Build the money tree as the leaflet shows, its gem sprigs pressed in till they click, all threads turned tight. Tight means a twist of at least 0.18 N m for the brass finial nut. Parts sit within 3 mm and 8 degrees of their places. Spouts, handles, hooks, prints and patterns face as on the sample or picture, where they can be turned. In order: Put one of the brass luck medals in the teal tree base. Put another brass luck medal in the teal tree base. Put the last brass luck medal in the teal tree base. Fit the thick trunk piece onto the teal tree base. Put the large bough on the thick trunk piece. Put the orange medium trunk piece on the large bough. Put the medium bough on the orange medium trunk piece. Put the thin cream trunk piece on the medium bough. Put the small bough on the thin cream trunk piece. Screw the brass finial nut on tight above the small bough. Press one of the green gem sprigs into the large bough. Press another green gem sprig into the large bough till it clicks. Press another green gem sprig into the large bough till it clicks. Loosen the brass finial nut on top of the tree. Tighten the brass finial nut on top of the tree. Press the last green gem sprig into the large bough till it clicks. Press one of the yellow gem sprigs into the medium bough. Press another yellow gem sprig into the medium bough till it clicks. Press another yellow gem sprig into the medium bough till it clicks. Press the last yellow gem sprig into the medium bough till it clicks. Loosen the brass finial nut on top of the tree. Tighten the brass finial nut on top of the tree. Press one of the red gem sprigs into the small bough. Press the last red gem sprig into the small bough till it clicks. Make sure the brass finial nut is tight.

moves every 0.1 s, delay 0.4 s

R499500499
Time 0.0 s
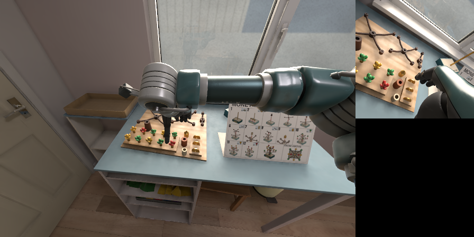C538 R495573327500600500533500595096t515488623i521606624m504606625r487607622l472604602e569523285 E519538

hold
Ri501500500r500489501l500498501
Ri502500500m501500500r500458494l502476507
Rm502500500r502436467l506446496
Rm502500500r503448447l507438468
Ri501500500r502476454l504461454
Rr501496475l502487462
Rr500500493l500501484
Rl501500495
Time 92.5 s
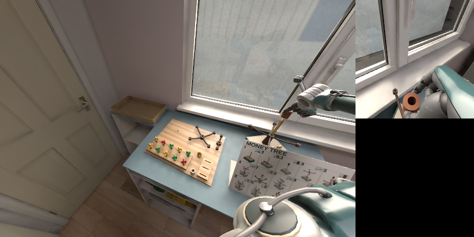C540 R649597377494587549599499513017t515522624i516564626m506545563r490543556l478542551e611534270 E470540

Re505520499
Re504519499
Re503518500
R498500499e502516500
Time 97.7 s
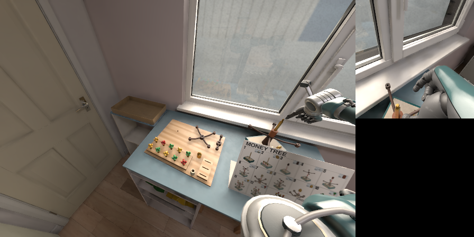C540 R652601370490588546599504514029t515516624i515577626m506543574r490541566l478539559e615547262 E470540

B523525432
B523524432
B522522437
B518519447
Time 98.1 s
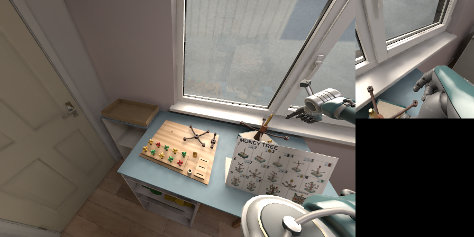C540 R651601370490588546599504514029t515516624i515577626m506543574r490541566l478539559e614547261 E470540

B514515459
B508509475
B503503490
hold
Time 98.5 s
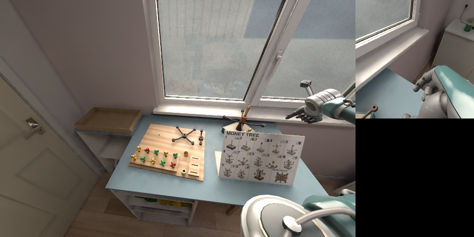C540 R652601370490588547599504514029t515516624i515577626m506543574r490541566l478539559e615547262 E470540

hold
hold
hold
hold
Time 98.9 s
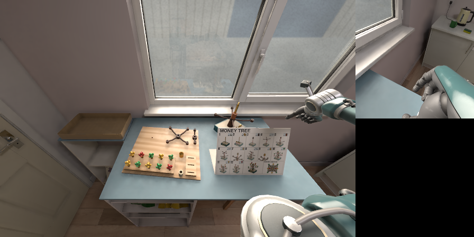C540 R652601370490588547599504514029t515516624i515577626m506543574r490541566l478539559e616547262 E470540

hold
hold
hold
hold
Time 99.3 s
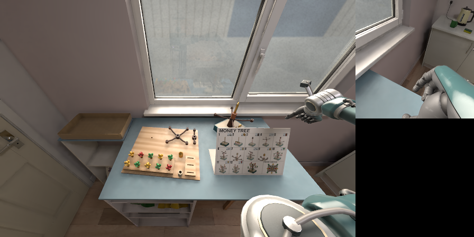C540 R651601370490588547599504514029t515516624i515577626m506543574r490541566l478539559e615547262 E470540

R490496503t500497500i500503500
R480493508500501500500t500496500i500504500
R466499515
R456507520500501499500
R451512523501502499500
